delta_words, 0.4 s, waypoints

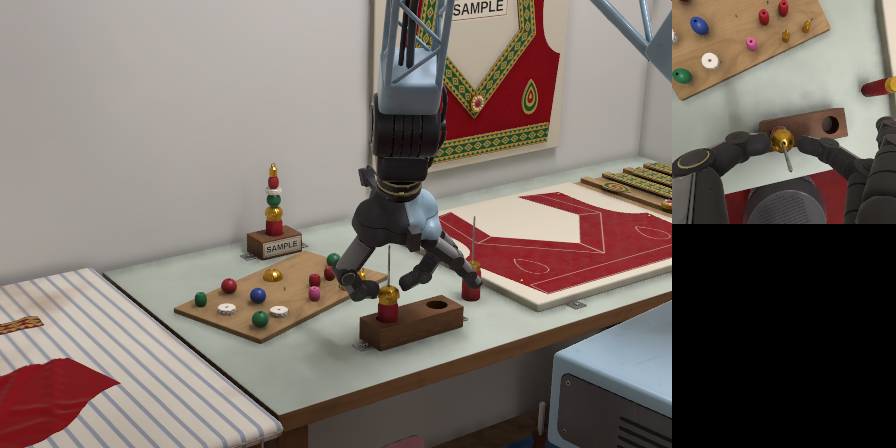R 77 618 1456, -4 95 32, 93 -8 36, 31, tips 0 -28 158, 30 119 162, 0 26 161, -30 119 162. Camera 696, 0 34 94, 100 0 0

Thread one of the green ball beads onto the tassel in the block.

R left 48 up 1 away 150 tipaway 14 ccw 2 tipleft 1 close 1t500501500i500506495m500500500r500506495
